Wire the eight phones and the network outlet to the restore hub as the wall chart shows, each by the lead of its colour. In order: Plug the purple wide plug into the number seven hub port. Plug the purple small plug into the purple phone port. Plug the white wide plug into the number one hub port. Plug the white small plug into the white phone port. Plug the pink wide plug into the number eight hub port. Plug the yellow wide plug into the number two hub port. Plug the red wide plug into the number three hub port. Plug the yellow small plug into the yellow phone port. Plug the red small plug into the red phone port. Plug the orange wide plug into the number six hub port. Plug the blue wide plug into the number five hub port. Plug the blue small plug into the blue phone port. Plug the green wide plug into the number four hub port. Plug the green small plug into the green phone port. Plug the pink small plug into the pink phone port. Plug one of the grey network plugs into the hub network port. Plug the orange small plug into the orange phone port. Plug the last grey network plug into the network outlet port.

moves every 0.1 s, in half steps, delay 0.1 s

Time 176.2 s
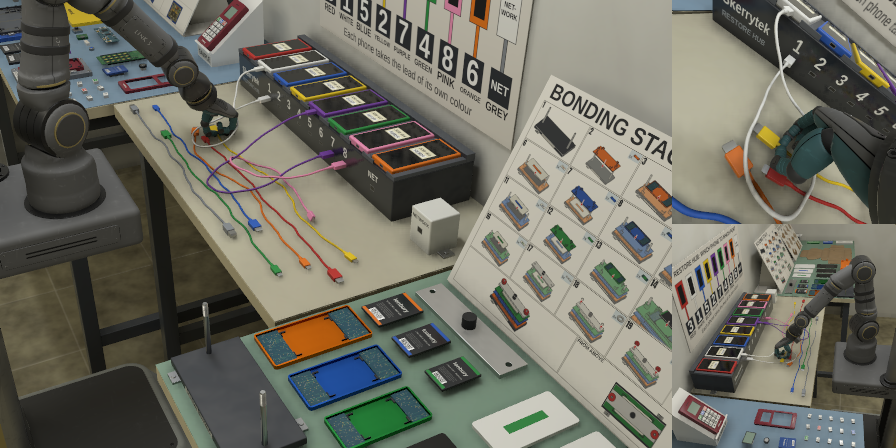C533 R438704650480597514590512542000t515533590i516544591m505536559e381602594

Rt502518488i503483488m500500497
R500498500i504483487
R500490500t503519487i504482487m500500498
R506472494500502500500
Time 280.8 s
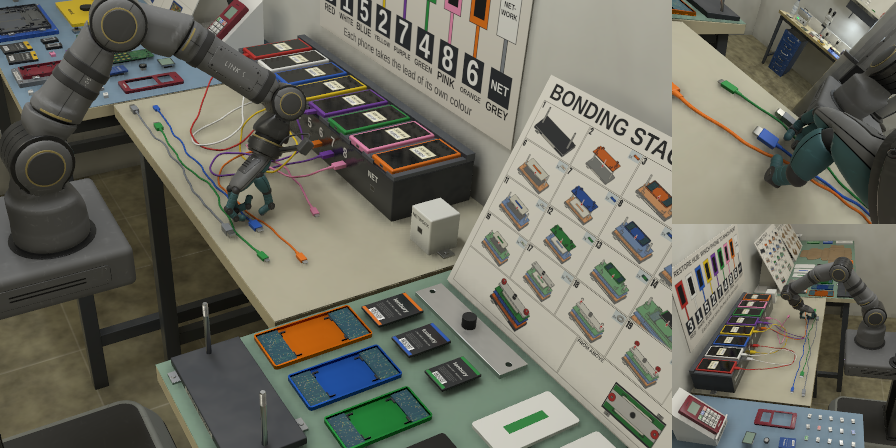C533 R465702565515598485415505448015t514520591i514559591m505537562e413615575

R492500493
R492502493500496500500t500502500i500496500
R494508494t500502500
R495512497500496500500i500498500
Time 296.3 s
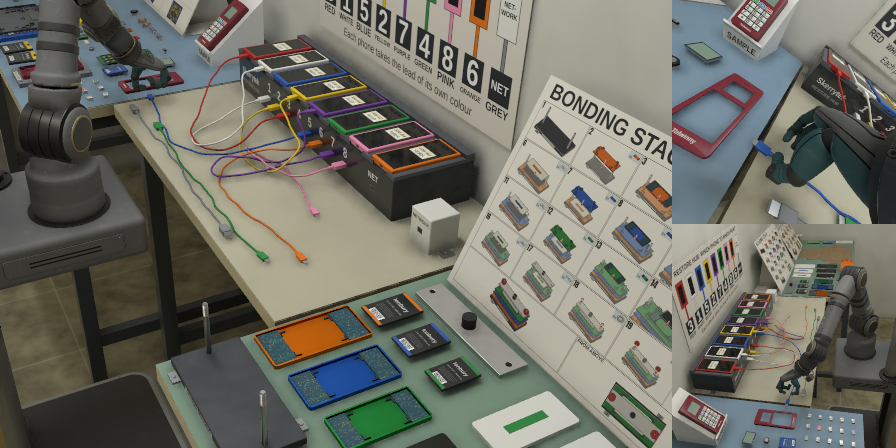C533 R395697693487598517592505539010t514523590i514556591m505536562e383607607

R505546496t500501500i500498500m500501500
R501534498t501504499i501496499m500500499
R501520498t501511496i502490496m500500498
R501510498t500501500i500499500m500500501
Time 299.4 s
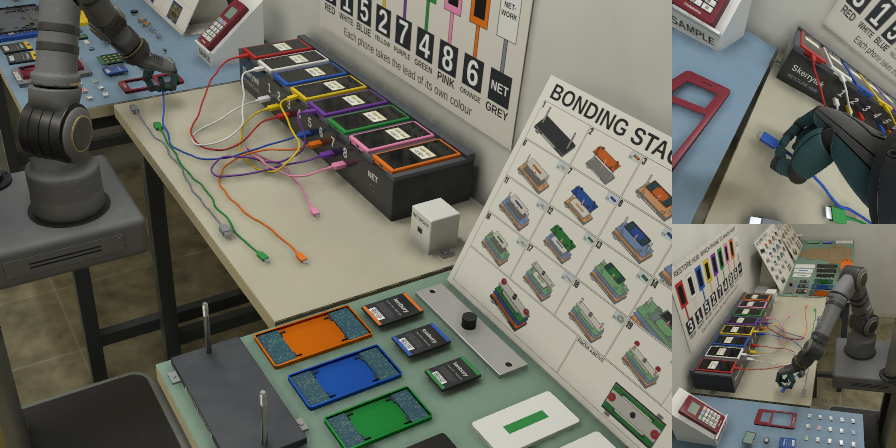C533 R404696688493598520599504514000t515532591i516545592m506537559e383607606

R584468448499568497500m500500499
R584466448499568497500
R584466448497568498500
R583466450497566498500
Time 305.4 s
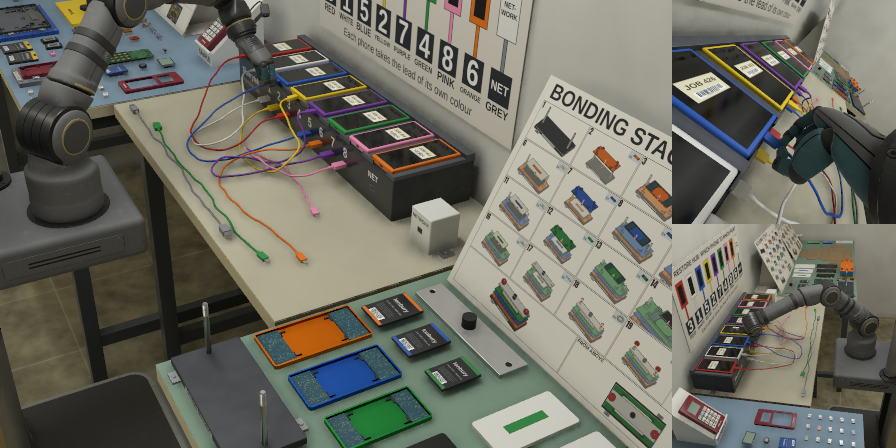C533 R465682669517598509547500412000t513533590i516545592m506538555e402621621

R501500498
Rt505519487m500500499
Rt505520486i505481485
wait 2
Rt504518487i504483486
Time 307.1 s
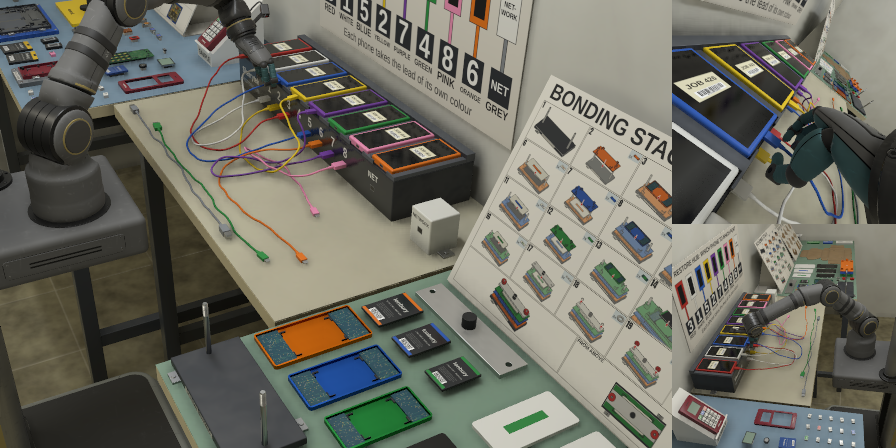C533 R464682669517598509548500412011t514523591i515556591m505536562e402621621

R485468490
R475458484
R470454481
R469458482
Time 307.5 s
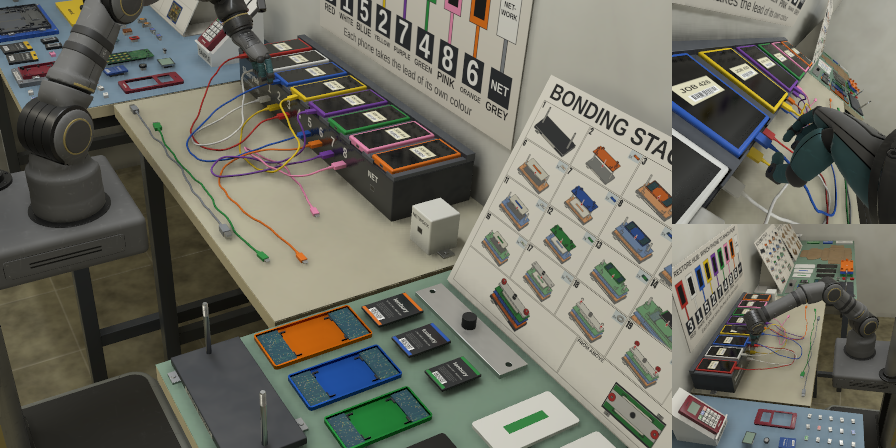C533 R462678668517598509548500412010t515523591i514556591m505536562e400618619

R477470487
R489484491
hold
hold
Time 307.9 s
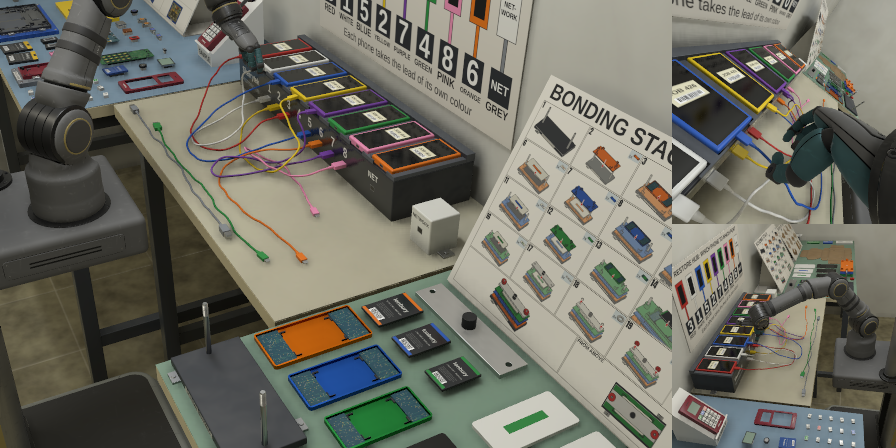C533 R458672665517598510548500412010t515523591i514556591m505536562e397615615

R501500498
hold
B497497500
B487489500
B476479500
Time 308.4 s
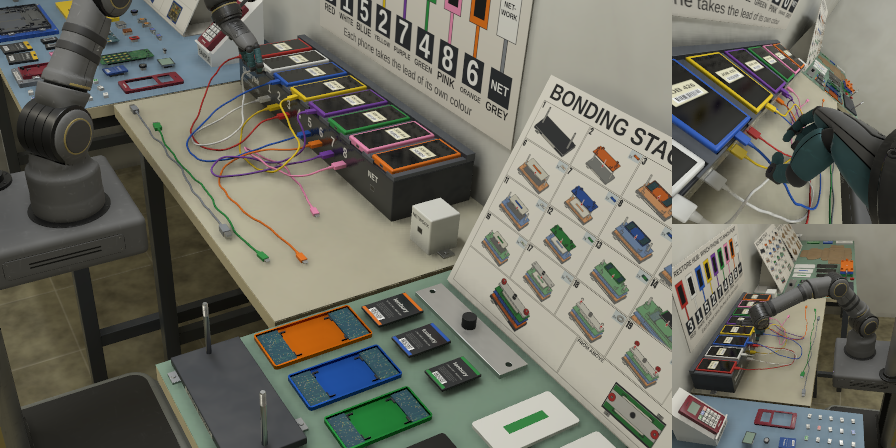C533 R458673665516598509548500412010t515523591i514556591m505536562e397615615

B468473500
B469474500
B478482500
hold
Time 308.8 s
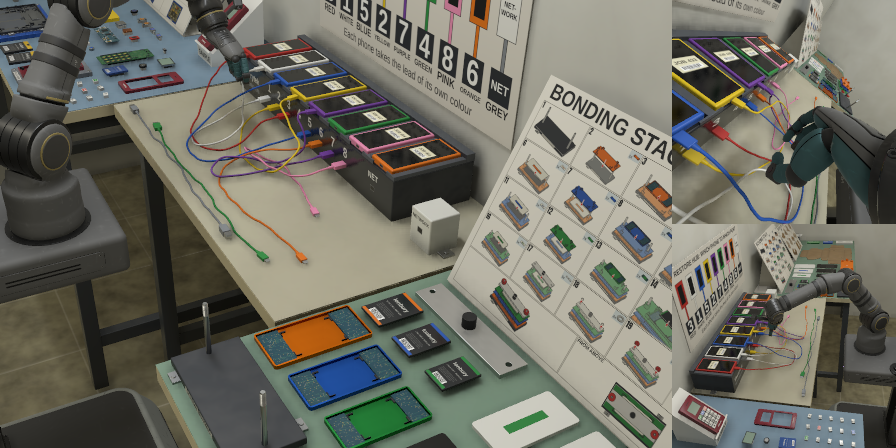C533 R452672649517598510548501412010t515523591i514556591m505536562e391614601

hold
R504502505
hold
hold
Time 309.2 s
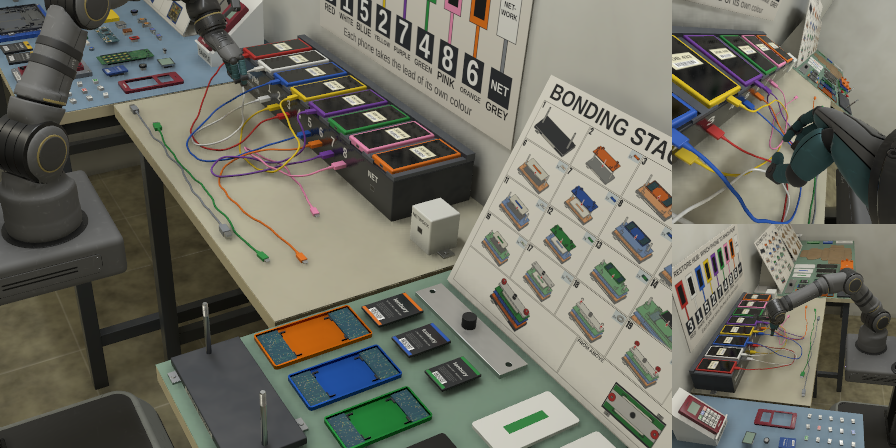C533 R451672648516598509548500412010t515523591i514556591m505536562e390615598

hold
R481510501500482500500
R460522503502462501500
R438534504502440501500
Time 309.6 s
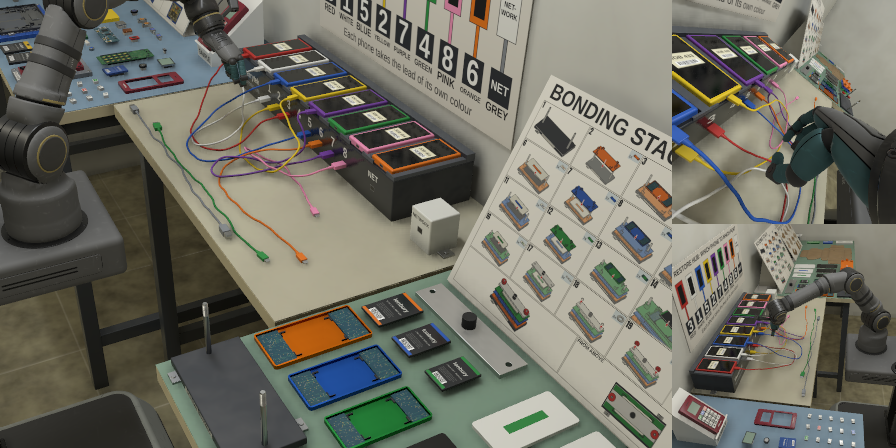C533 R449674649516598511555500416010t515523591i514556591m505536562e388613596

R426540505503430502500
R421544506503424502500
R418544507503422502500
R417544509502422501500
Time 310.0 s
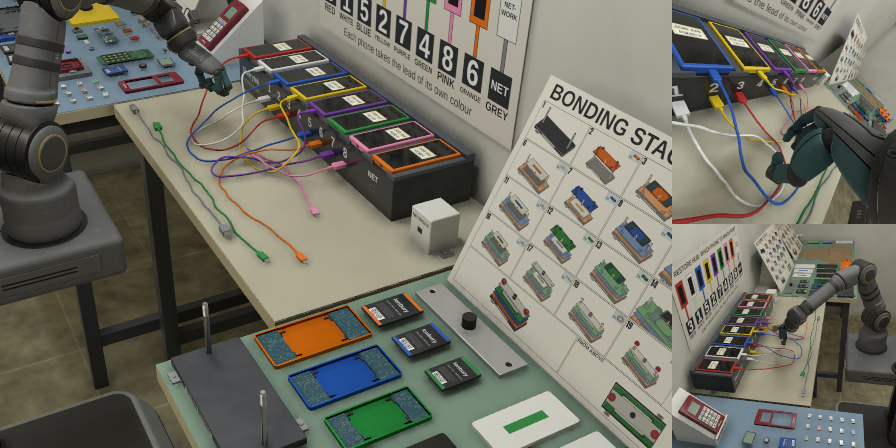C533 R435681650509598518585502447010t515523591i514556591m505536562e381606586

R418544507501422503500
R420546508501422503500
R420544508503422504500
R420544508503422504500
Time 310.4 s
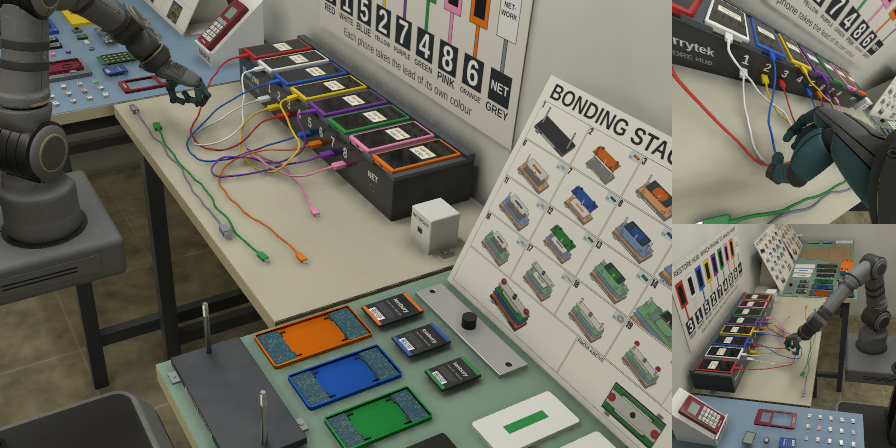C533 R423688652500598520599503485010t515523591i514556591m505536562e377603579

R422542509503424504500
R434538507501436503500
R450528507501452503500
R471516502501470503500
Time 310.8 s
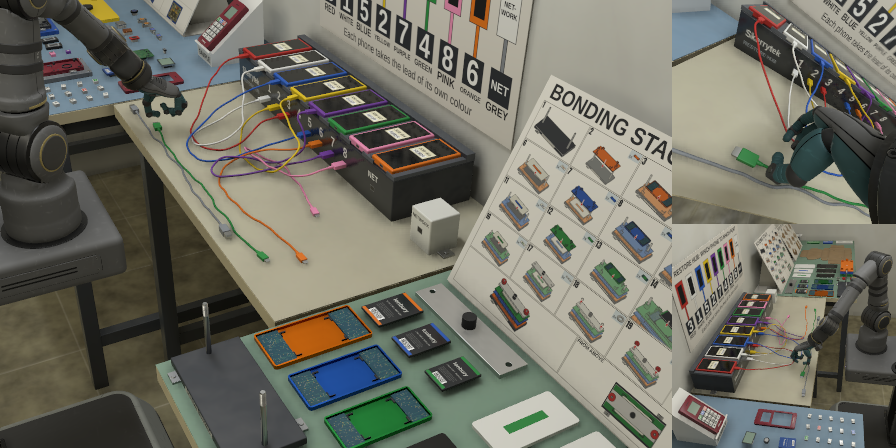C533 R410695653491598519596504527010t515523591i514556591m505536562e374602573

R486508501
R496504500499494502500
hold
R503500499
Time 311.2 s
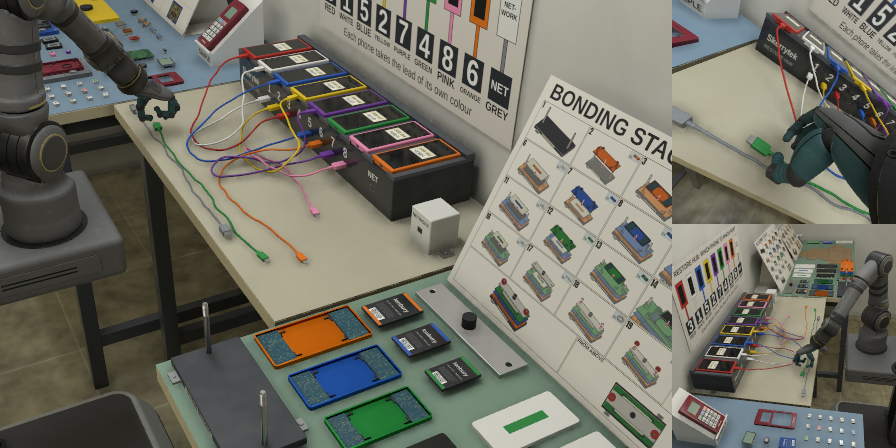C533 R406697653488598518593505536010t515523591i514556591m505536562e374602573

hold
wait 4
R502500501
hold
hold
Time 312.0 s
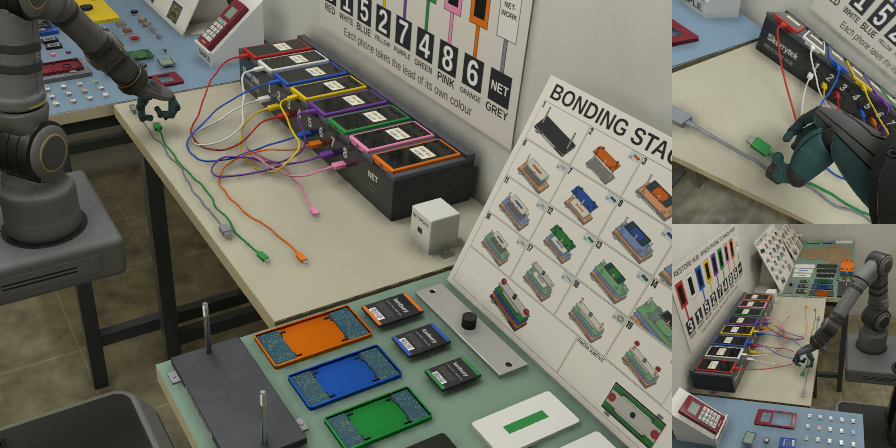C533 R407697653488598517593505536010t515523591i514556591m505536562e374602573

R503498499
hold
hold
R504520500500496500500t500504500i500496500
R506540501500494500500t500504498i501495498
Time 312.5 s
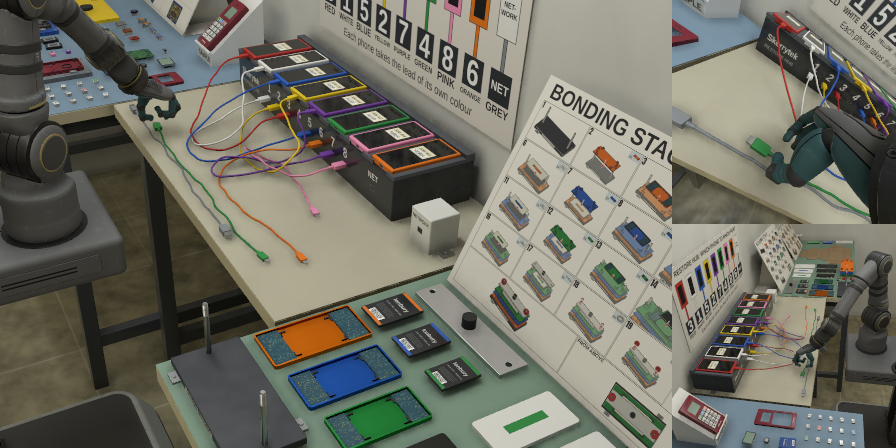C533 R407697654488598517593505537010t515523591i514556591m505536562e374602573

R509546500t500501500i500498500
R506536501t500501499i500498499
R503520499t501508496i502491496m500500498
R503510499t500501500i500500501m500500501
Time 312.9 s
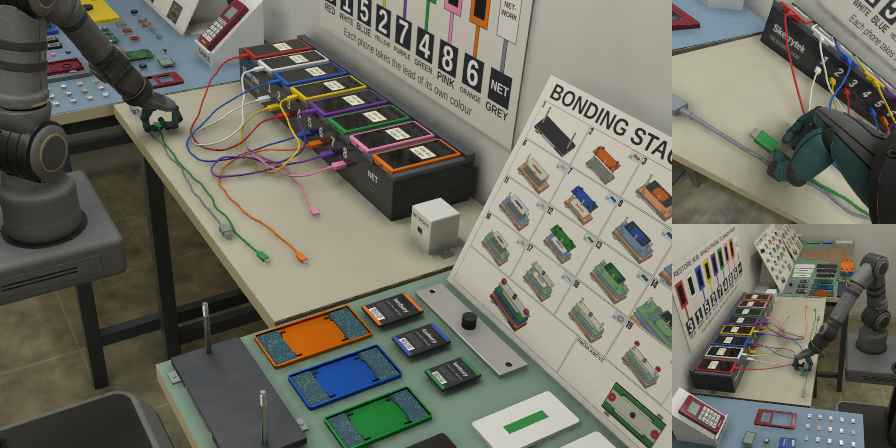C533 R408704654487598517592505539003t515528589i515551590m505536562e376603578

R503504499t501506498i501494498m500500499
Rt500497503i499504503m500500501
hold
Rt499496502i498506503
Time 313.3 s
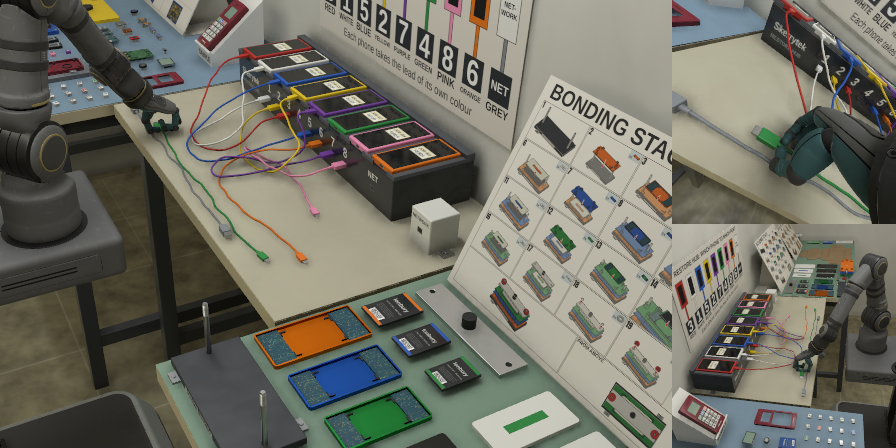C533 R408704654487598517592505539000t515530590i516549590m505536562e377603578

Rt499496502
Rt499502501i499500502
Rt500505501i500497502
R501500498i500496501
Rt500504500i500495500
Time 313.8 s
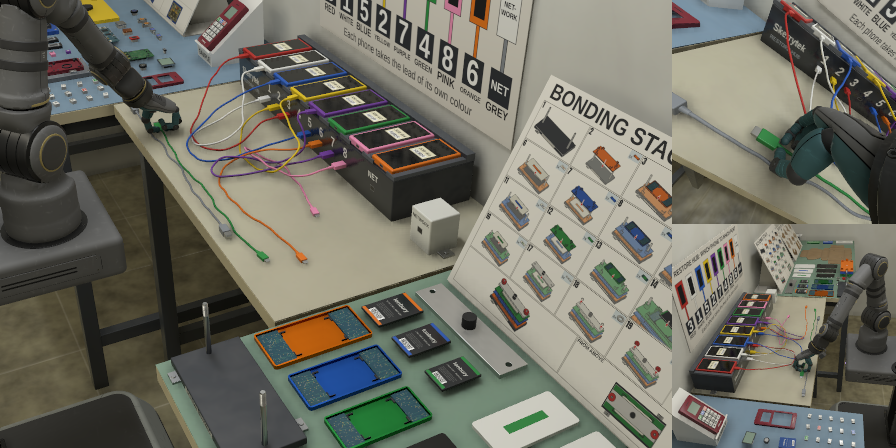C533 R408704654488598517592505539000t515531591i515549592m505536562e376603578

Rt500504500i501495500
Rt500503498i501496498
Rt502511493i503488493m500500498
Rt503518487i504482487m500500497
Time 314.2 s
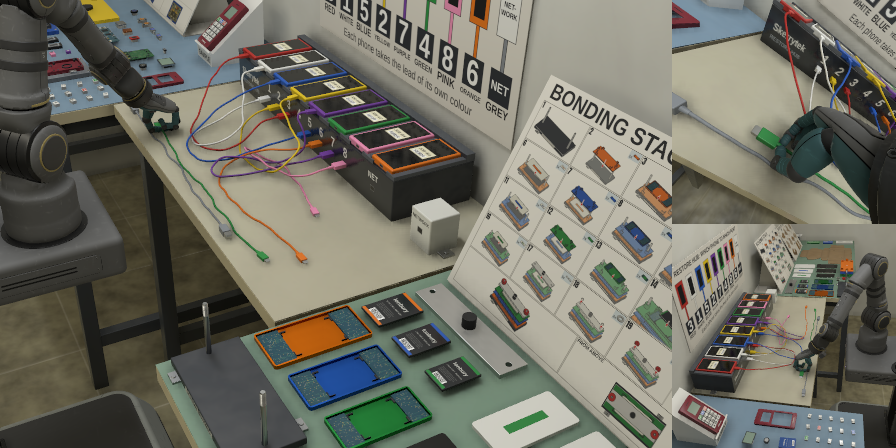C533 R408704654487598517592505539000t515533591i516546592m505536562e376603578

Rt503520486i505481486
Rm500500497
hold
Rm500500497
